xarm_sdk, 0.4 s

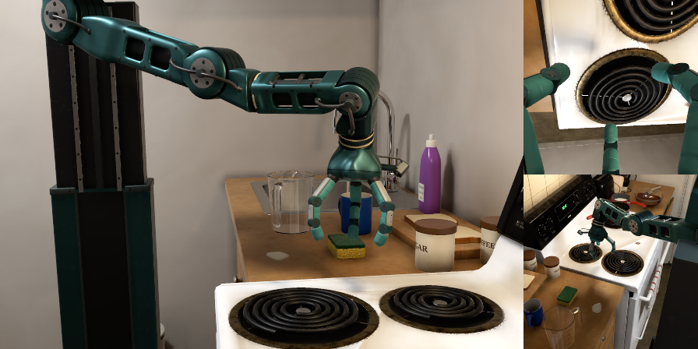R 369 494 1035, 19 -11 -97, 92 -33 22, 99, tips 0 -58 152, 50 29 152, -50 29 152. Camera 1298 249 1297, -98 10 -16, 10 99 -2
arm.set_servo_cartesian([369.4, 494.3, 1035.5, 167.3, 2.2, 69.6])
arm.set_gripper_position(568)
arm.move_thumb(0.0, -57.6, 152.2)
arm.move_index(50.0, 28.8, 152.4)
arm.move_middle(-50.0, 28.9, 152.4)

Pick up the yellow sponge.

arm.set_servo_cartesian([244.1, 546.1, 1004.1, 168.9, -2.6, 49.1])
arm.set_gripper_position(569)
arm.move_thumb(0.0, -57.3, 152.0)
arm.move_index(50.5, 29.0, 152.2)
arm.move_middle(-50.5, 29.0, 152.2)
